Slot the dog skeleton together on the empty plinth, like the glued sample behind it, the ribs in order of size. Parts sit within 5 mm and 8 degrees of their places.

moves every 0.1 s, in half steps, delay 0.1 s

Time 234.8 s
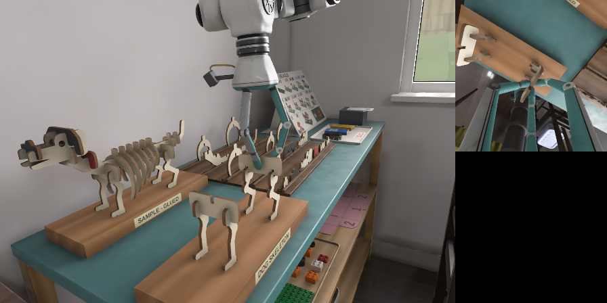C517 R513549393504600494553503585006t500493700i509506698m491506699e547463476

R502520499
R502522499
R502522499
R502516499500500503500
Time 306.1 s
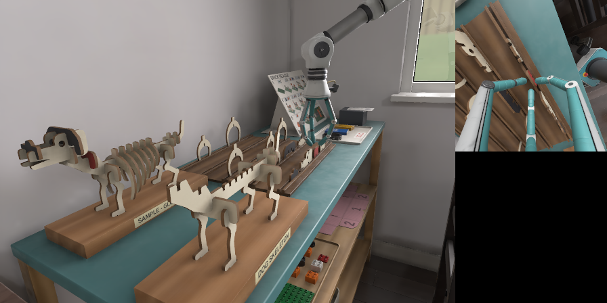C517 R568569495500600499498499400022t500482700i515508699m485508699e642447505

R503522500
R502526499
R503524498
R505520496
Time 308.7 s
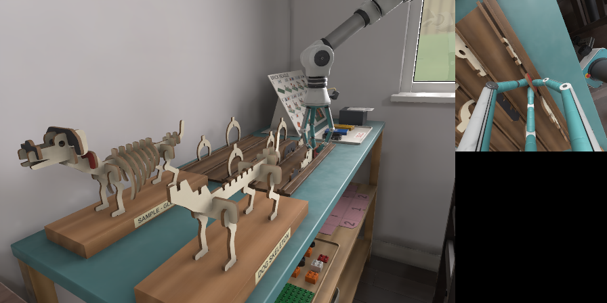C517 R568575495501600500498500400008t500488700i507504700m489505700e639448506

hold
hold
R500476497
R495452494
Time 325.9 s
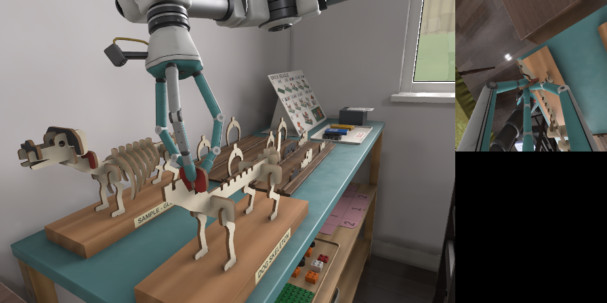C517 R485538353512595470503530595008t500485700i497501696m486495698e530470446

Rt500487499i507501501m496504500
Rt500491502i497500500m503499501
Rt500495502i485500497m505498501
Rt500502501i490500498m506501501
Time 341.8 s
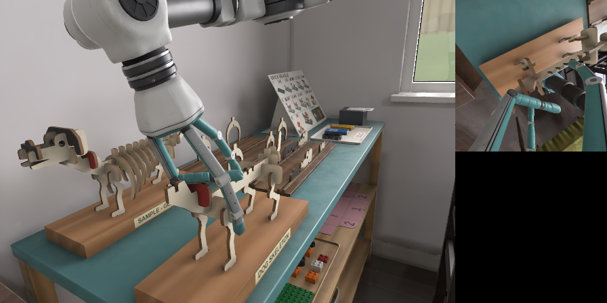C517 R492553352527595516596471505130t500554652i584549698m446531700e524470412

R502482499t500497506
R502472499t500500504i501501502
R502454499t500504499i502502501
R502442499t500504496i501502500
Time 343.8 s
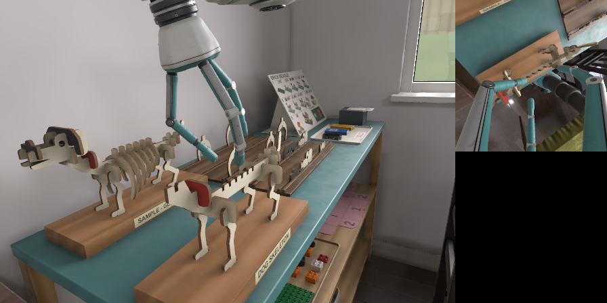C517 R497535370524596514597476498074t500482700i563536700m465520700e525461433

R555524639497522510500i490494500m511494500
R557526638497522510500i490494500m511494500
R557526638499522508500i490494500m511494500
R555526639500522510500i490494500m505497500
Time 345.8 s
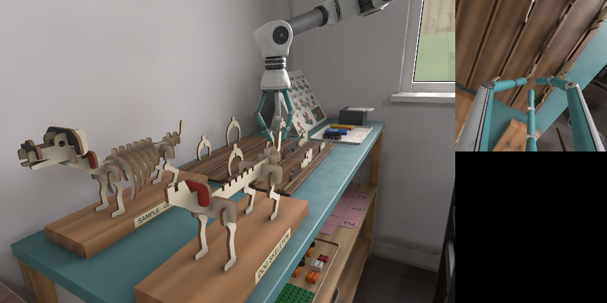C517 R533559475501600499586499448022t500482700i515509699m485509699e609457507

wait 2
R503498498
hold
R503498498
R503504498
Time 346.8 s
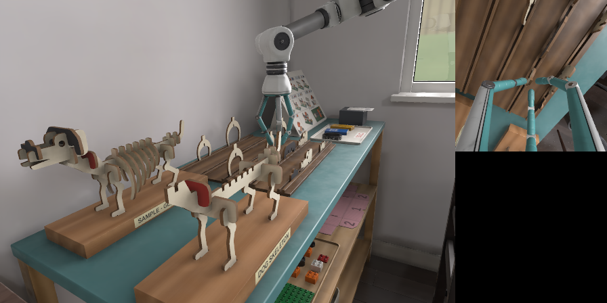C517 R533563476500600500586500448023t500482700i515509699m485509699e610458507

R503518498
hold
R502504496
hold
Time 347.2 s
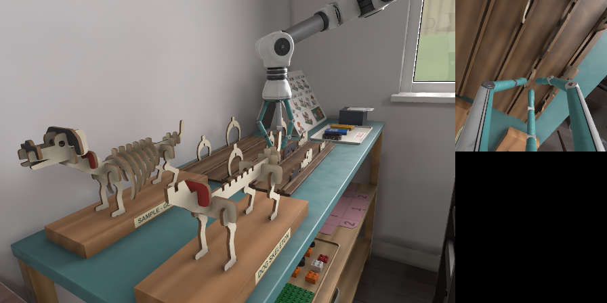C517 R534566476500600500586500448023t500482700i515509699m485509699e609458507

hold
hold
Rt500512500i490494500m510495500
hold
hold
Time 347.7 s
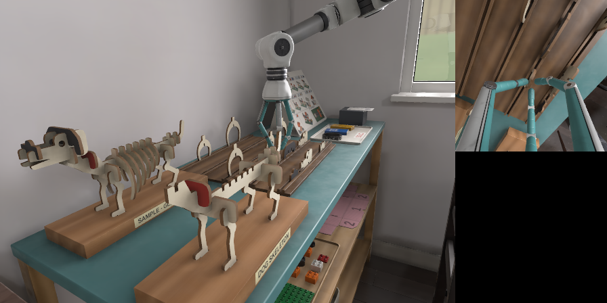C517 R534566476500600500586500448010t500489700i510506700m490506700e609458507

Rt500506498i495496499m505496499
Rt500509497i494494498m506493498
Rt500511496i493491498m506491498
Rt500514495i492489497m506489497
Rt500516494i492488496m506487496
Rt500519493i493487494m506486495
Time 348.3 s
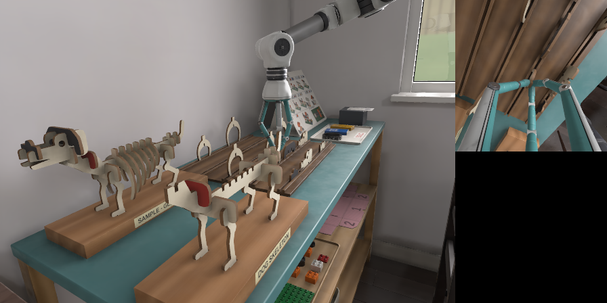C517 R534566476500600500586500448003t500491700i505505701m494505700e609458507

hold
hold
R501476494
R498454487500498500500
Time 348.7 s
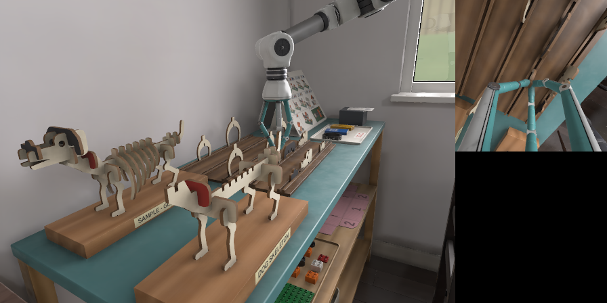C517 R534566476500600500586500448002t500491700i505504700m494504700e609458507

R492430463500488500500
R486420438500476500500
R477420417500462500500
R473428405500454500500
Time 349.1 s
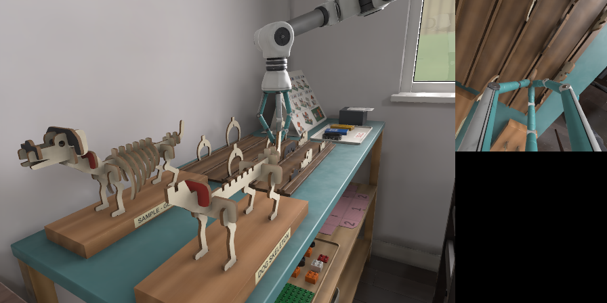C517 R532558472500600500588500453002t500491700i505504700m494504700e609457507

R471436399500450500500e440500493
R473440398500450500500
R473442398502450499500
R474444397502448499500
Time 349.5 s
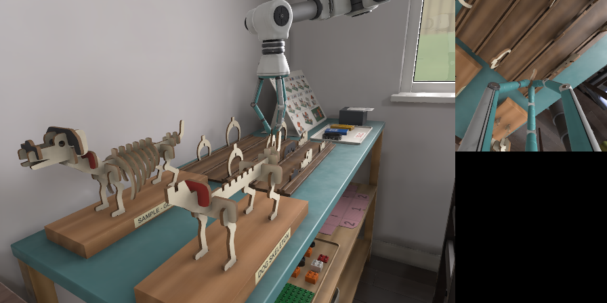C517 R528547457500600500597500477002t500491700i505504700m494504700e600458506

R473446398500448500500
R473446398500448500500
R473448398499448498500
R474446397499448498500
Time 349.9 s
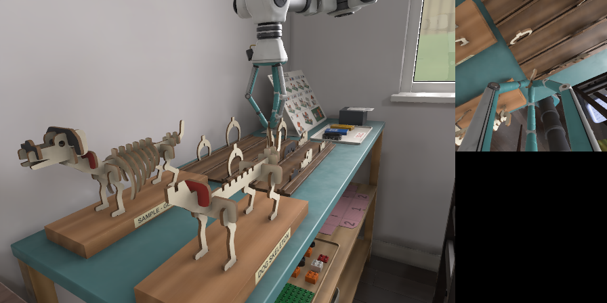C517 R524539441500600500600500505002t500491700i505504700m494504700e587458502

R472446396500448500500
R473446398500448500500e411484455
R474446397500448500500
R473446398500450500500
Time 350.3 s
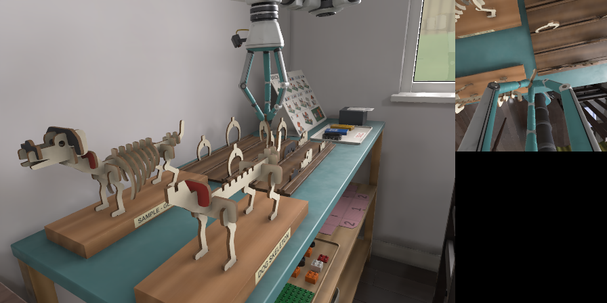C517 R519531425501600500594499533002t500491700i505504700m494504700e571458495

R474448397500448500500
R473450398500448500500
R474458397500448500500
R473468398500448500500
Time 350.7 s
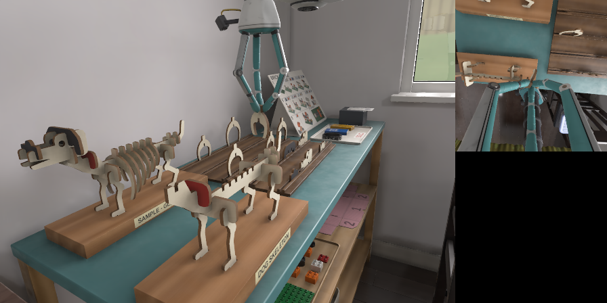C517 R515523409501600501581499559002t500491700i505504700m494504700e557454485

R473492398498450501500
R475520401498452501500
R480558417498464501500
R486586438
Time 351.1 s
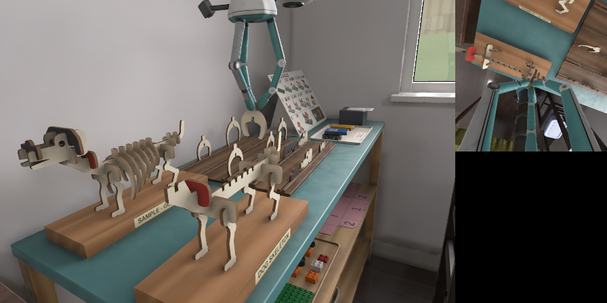C517 R510521393501600501562499579002t500491700i505504700m494504700e545454473

R492592463
R498584481500496500500
R501554492
R502528496
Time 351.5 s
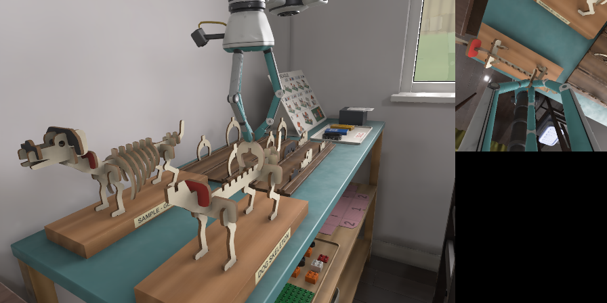C517 R508534385501600501554499584002t500491700i505504700m494504700e540461467

hold
hold
hold
hold
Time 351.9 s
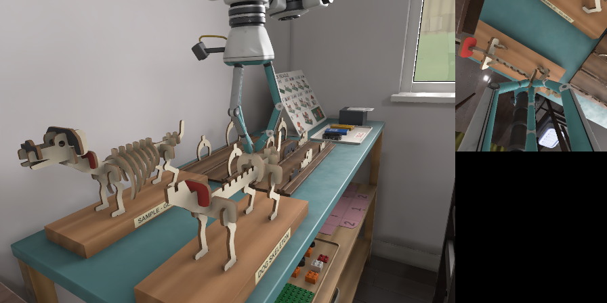C517 R508538385501600501554499584002t500491700i505504700m494504700e540463467

R502498499496498498500
R500500500492496496500
R498502501491496494500
R500504500
R502504499
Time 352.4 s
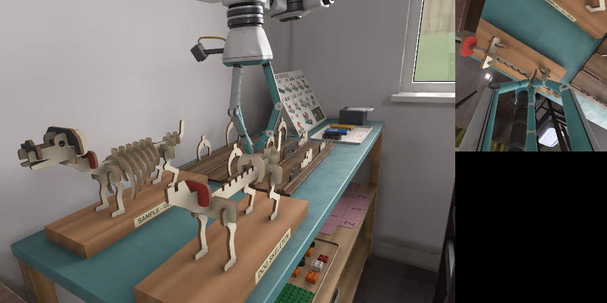C517 R508538385503600498552501585002t500491700i505504700m494504700e541463468

R503506498
R503508498
R503510498
R503510498
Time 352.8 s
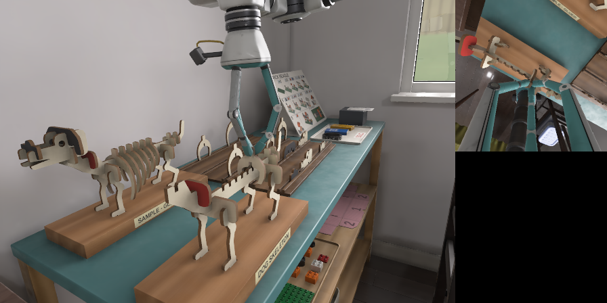C517 R508539385504600496552501585002t500491700i505504700m494504700e542464469

R502510496
R502512496
R502514499e503502500
R502518499e503502500
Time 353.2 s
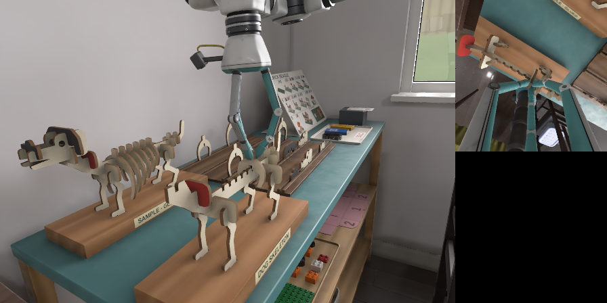C517 R508541385504600496552501585002t500491700i505504699m494504700e542465469

R502518499
R502518499
R502518499
R502512499501498502500
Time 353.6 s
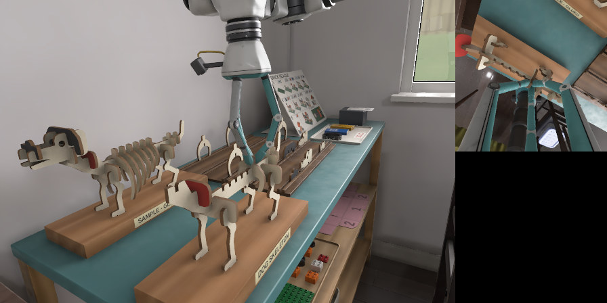C517 R508544385504600496552501585002t500491700i505504699m494504700e542465469

R503508500500496503500
R503504500t500505498i502498500m500499499
R503500500t500508497i503497501
R503498498500498500500t500511496i504496501m501498498
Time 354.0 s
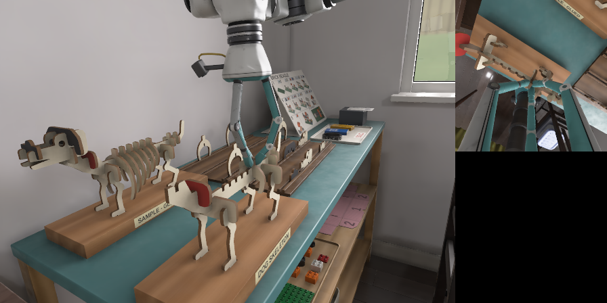C517 R508545385503600496551502586003t500490700i505504699m494504700e542466469

Rt500514496i503494501m501495499
Rt500516495i502491500m502493499
Rt500517495i500489499m502490500
hold
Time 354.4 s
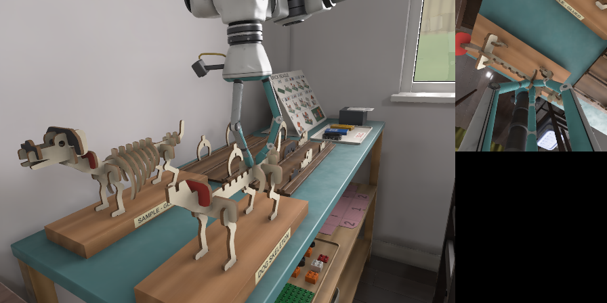C517 R508545385503600496550502587004t500492700i507506701m494506700e542466469

hold
Rt500501499i499498499m500498499
R502496499i500499500m500499500
R503478500t500500499i501500500m499500500
R504454505t500501500i502501500m499501500
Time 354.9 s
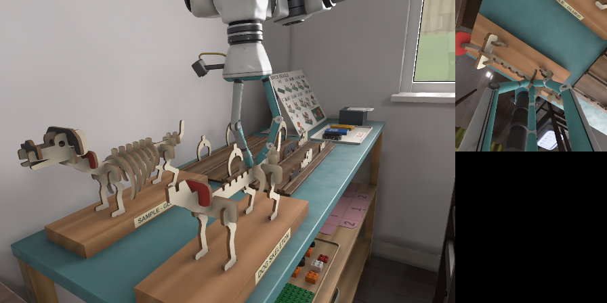C517 R508544386503600496550502587005t500490701i507506701m494506701e542466469

R511428527500504500500t500499500i502501500m498501500
R519416556500510500500t500499500i503501500m497501500
R530432590502522499500t500496499i504502499m495502499
R540460615502532499500t500492499i507503499m492503499
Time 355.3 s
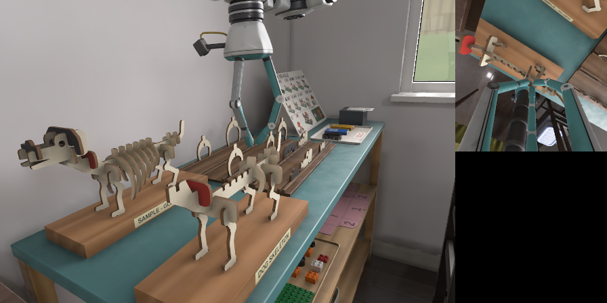C517 R510534391502600496553502585010t500489701i510507701m492507701e545462473

R545492632502540499500t500494499i506502499m494502499
R547512638502544499500
R549522638502544499500i501500500
R551526637503544500500
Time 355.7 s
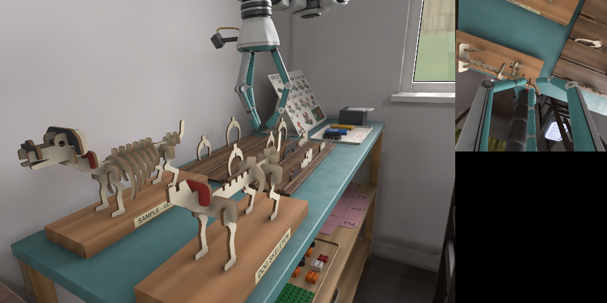C517 R516533412502600496569502572023t500482699i516510700m485509700e560460488

R553530636504544499500i499499500m500499500e634488571
R553530636504544499500
R554530635502544499500
R555530636502544499500
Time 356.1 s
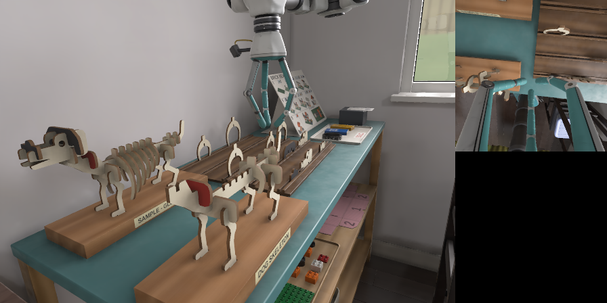C517 R523538434501600497585501553023t500482699i515509700m485509700e580459500

R557530635502544499500
R560530635503544500500
R559528634503544500500
R561528634503544500500
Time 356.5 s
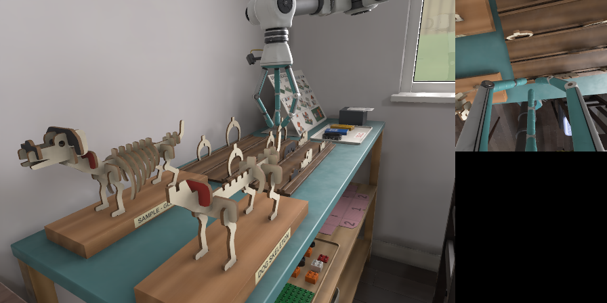C517 R531543456501600497595500531022t500482699i515509700m485509700e602457506

R561528634503544498500
R563530633503544498500
R565530632502544499500
R566530631503544500500
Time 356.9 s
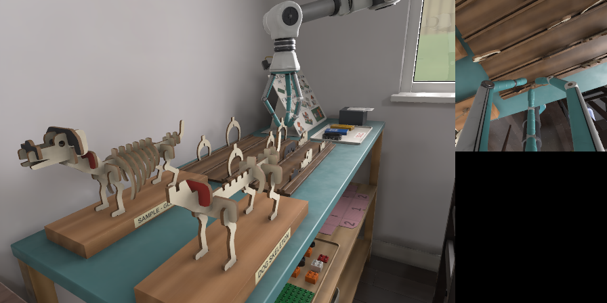C517 R541548478501600497600499507022t500482699i515509700m485509700e620454508

R567528632503544500500e578482491
R567528632503544500500e574486489
R567528632503544500500
R571530630503544500500
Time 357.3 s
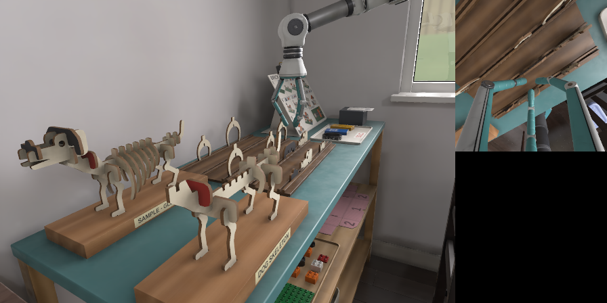C517 R550553499500600498599499483022t500482699i515509700m485509700e633450507

R572530629503544500500
R571530627503544500500
R569532621503540500500e525500493
R563534610503534500500
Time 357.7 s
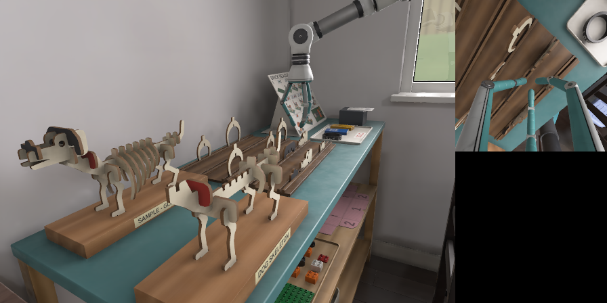C517 R561558520500600499592499460022t500482699i515509700m485509700e641448505

R552536586503524500500
R537534559
R523524533
hold
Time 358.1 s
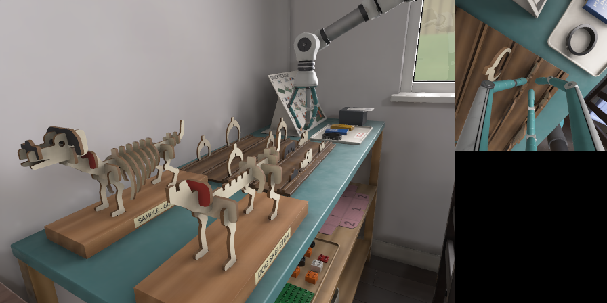C517 R569564534500600499586500448022t500482699i515509700m485509700e643449505

R504502502502500499500
hold
hold
R500498497
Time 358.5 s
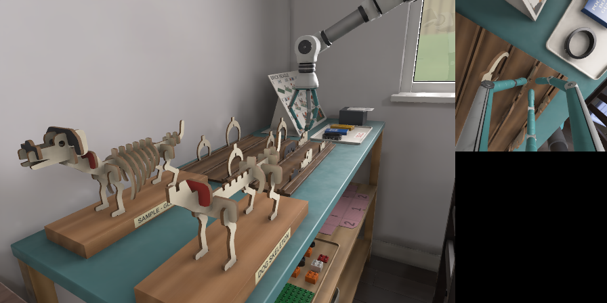C517 R569565536500600500586500448022t500482699i515509700m485509700e642449505

R500500497
R502508499
R503520500
R503532500
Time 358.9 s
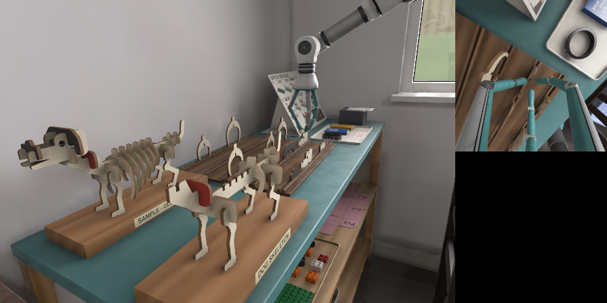C517 R569566536500600500586500448022t500482699i515509700m485509700e642449505

R500540500
R499538498
R497530500
hold
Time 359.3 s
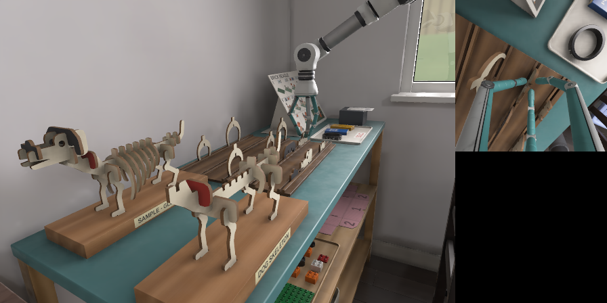C517 R569573536500600500586500448022t500482699i515509700m485509700e639450506

hold
R499500496
hold
hold
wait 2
